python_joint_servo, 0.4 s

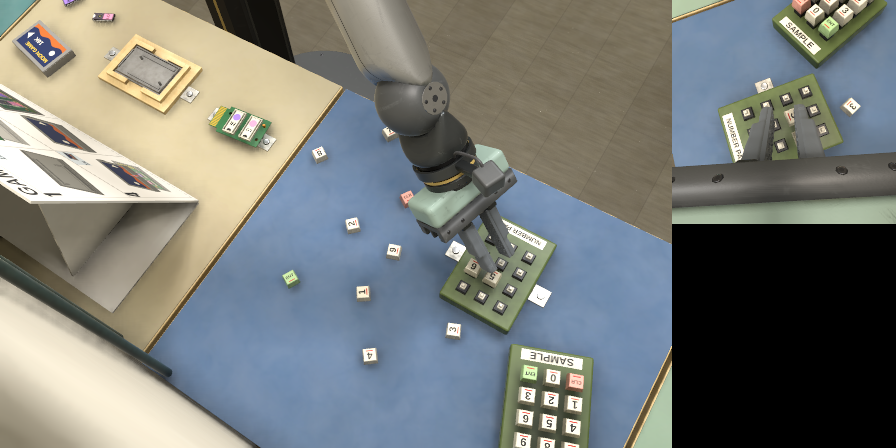R joints 51 45 19 99 -123 -3 -81, 603 -366 76, 61 -18 -77, -29 -96 0, 19. Torso joints 510. Base. Camera 673 -671 822, -31 29 -90, 83 54 -11
arm.servo_j([0.898, 0.784, 0.337, 1.728, -2.148, -0.049, -1.422])
arm.gripper.move(0.019)
torso.move(0.510)
base.move(0.000, 0.000, 0.000)

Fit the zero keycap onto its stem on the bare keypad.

arm.servo_j([0.750, 0.731, 0.319, 1.832, -1.850, 0.327, -1.226])
